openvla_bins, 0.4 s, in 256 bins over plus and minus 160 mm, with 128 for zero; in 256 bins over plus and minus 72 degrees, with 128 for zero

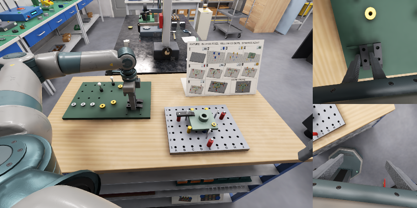R 429 153 333, 0 71 71, 86 36 -36, 128. L -117 5 744, 0 71 71, -2 -71 71, 29. Base. Head 31 45. Camera 568, 0 -71 -71

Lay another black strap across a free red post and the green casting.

128 128 128 128 128 128 255 128 128 128 129 128 128 0 128 128 128 128 128
